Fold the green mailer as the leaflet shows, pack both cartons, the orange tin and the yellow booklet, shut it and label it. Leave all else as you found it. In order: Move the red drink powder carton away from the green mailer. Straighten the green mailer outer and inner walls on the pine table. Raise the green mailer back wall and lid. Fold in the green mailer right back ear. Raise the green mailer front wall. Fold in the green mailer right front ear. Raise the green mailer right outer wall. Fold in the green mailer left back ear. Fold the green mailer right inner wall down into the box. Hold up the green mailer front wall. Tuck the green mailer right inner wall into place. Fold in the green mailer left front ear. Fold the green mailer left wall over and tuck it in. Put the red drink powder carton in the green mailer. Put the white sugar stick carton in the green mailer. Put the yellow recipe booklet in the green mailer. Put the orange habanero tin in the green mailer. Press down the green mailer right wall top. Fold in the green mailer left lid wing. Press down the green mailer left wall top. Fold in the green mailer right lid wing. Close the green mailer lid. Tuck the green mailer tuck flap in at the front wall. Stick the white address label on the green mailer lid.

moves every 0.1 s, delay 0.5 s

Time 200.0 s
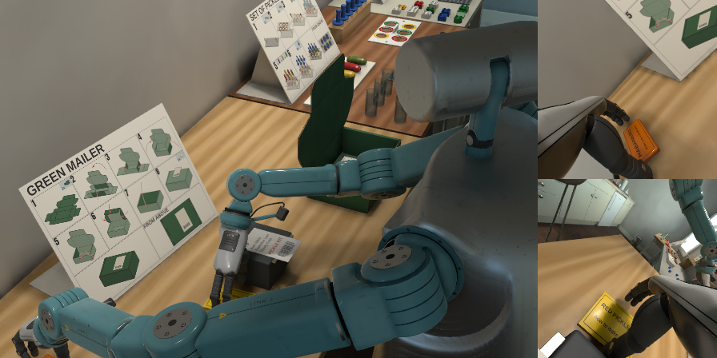C534 R483757531500600500464500407075t515501625i521591626m504592626e559705561 L401758485500600500583500444080t515501624i521407625m504404625e474686428

Rt500512500i500493500m500497499 Lt500501500m500505500
Lt500497500i500502500m500500501
Rt500511500i499492500m500495500 Lt500492500i500504500m500499500
Lt500488500i500507500m500501499
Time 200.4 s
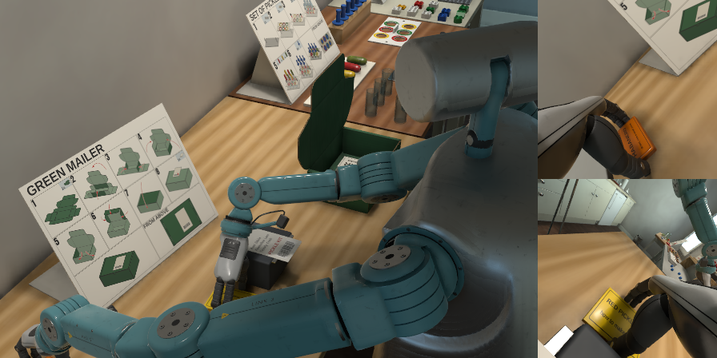C534 R483761531500600500464500407071t515502625i521588625m504588626e558705560 L401761485500600500583500444070t515496624i521412625m504410625e474688430

Lt501488500m500503499
Li499509500m500505500
Lt501489500
R500497500 L500497500
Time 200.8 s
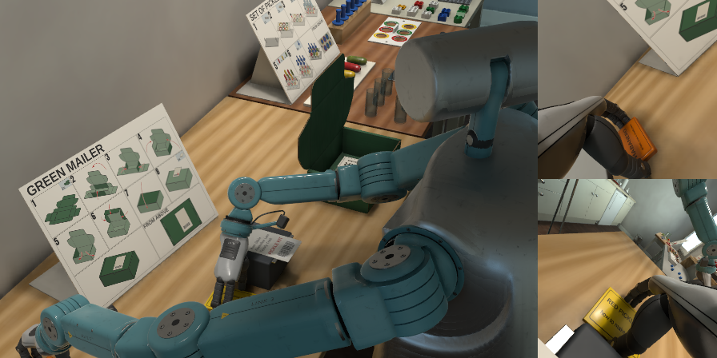C534 R483761531500600500464500407069t515503624i521588625m504588625e559705560 L401761485500600500583500444068t515497624i521414625m504414625e474688430

R500479500 L500479500t500488500
R500459500 L500459500e492477479
R500448500t501509500i500492500m500494500 L501450499500501500500e492472477
R501448502t500508499i500493499m500493499 L504451499500503500500
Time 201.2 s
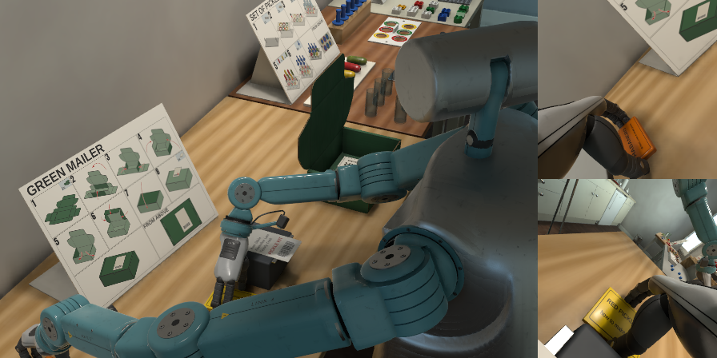C534 R483761531500600500464500407069t515503624i521587625m504588625e558705560 L401761485500600500583500444066t515494624i521414625m504413625e474688430

R504461505499501500500t500502500i501497500m500496500 L508463499500505499500
R504482505t499503500i501496500m500496500 L506482499500504499500
Rm500496501
Rt500504500i500496500m500496500
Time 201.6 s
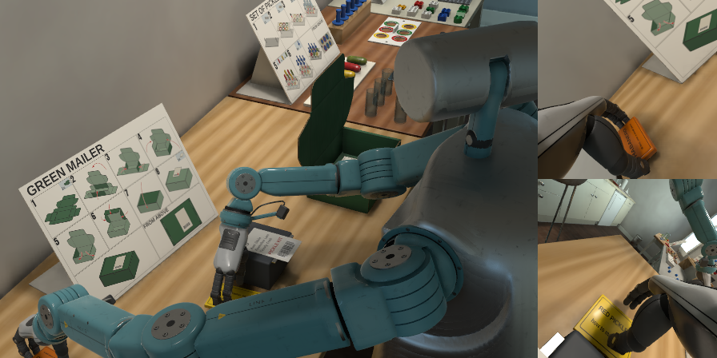C534 R483752531500600501464501407054t515513624i520580625m504584625e559704563 L401752485500600500583500444066t515495624i521414625m504414626e472683425

R500500500t500504500i500496500m500495500 L500500500
Rt500504500i500496500m500495500
Rt500504500i500496500m500495500
Rt500504500i500496500m500495500
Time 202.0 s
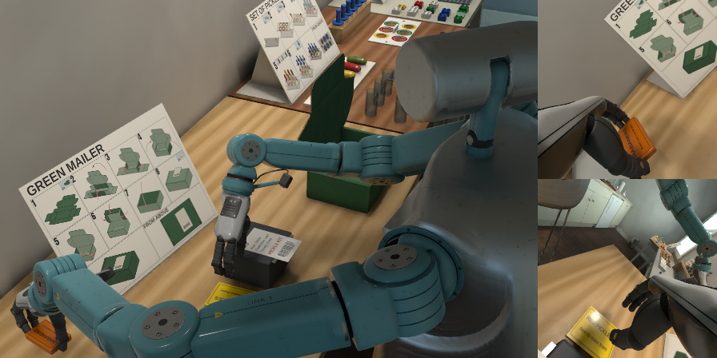C534 R484736533499600500463500407043t515518624i521574625m504578625e559700568 L403737484500600500580500440066t515495624i521414625m504414626e471676418

Rt500504500i500496500m500495500
Rt500504500i500496500m500495500
Rt500504500i500496500m500495500
Rt500504500i500496500m500495500
